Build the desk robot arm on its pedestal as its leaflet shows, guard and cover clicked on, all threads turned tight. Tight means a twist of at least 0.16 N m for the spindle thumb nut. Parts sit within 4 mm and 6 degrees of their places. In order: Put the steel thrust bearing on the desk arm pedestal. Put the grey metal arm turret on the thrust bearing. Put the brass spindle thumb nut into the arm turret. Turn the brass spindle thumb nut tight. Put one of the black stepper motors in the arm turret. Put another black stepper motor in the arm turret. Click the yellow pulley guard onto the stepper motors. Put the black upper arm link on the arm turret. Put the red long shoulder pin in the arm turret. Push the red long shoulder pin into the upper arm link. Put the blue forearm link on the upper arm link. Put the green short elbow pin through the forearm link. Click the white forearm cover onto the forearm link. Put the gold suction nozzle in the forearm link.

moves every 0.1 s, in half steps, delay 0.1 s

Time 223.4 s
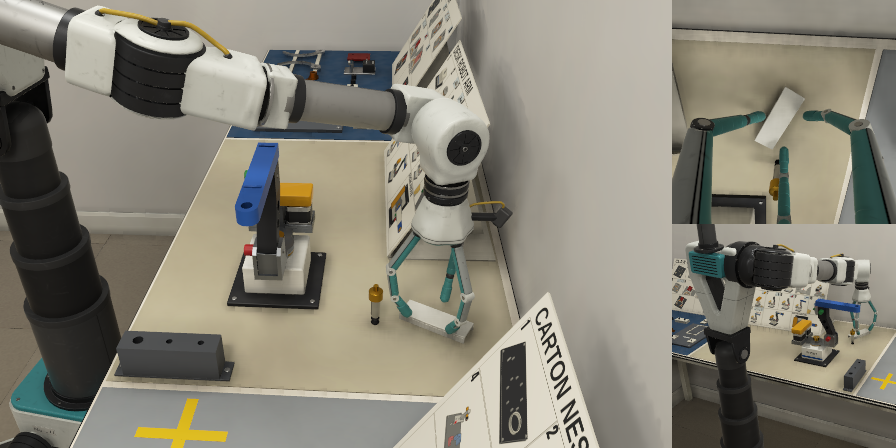C533 R534663438500600500447500415066t500461699i534520700m466520700e445565435

R493526506
R489516504e500506518
Re499500493
hold
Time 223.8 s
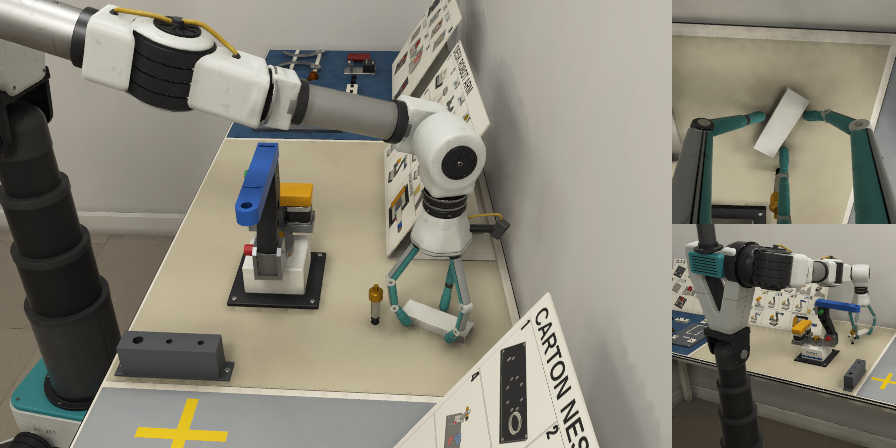C533 R534669438500600500447500415066t500461699i534520700m466520700e446567444

hold
hold
hold
Rt500509501
hold
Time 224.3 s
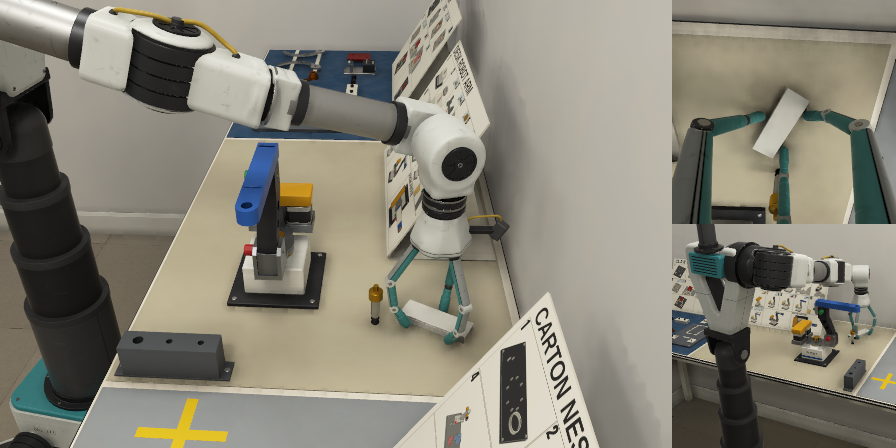C533 R534669438500600500447500415066t500461699i534520700m466520700e446567443

Rt500509501
Rt500511500
Rt500510499
Rt500512498
